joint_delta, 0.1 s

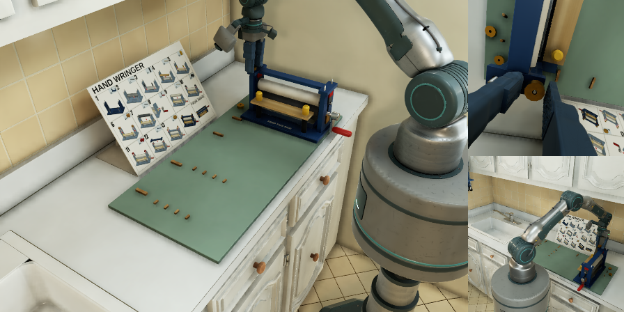R joints 41 49 73 3 58 -19, 547 -427 198, 2 4 -100, 40 91 5, 33. Torso joints 330. Base. Camera 290 936 852, 18 -78 -60, -98 -22 -2

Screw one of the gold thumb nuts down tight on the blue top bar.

R501502496492520219500 B500500500
